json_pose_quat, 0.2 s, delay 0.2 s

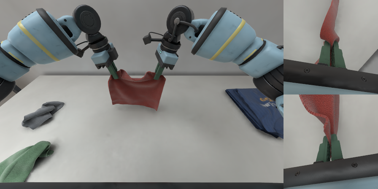R 560 -67 1063, 0 25 -97, 99 11 3, 5. L 564 118 1064, 2 -25 -97, 99 -10 4, 5. Base. Head 0 46. Camera 191 0 1321, 70 0 -72, 0 -100 0
{"right": {"position": [0.560, -0.067, 1.063], "rotation": [0.082, -0.661, -0.740, -0.095], "gripper": 0.005}, "left": {"position": [0.564, 0.118, 1.064], "rotation": [0.098, 0.737, 0.664, -0.077], "gripper": 0.005}, "base": [0.000, 0.000, 0.000], "head": [0.001, 0.798]}

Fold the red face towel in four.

{"right": {"position": [0.554, -0.067, 1.082], "rotation": [0.107, -0.698, -0.704, -0.082], "gripper": 0.000}, "left": {"position": [0.559, 0.119, 1.082], "rotation": [0.086, 0.701, 0.701, -0.102], "gripper": 0.004}, "head": [0.001, 0.799]}
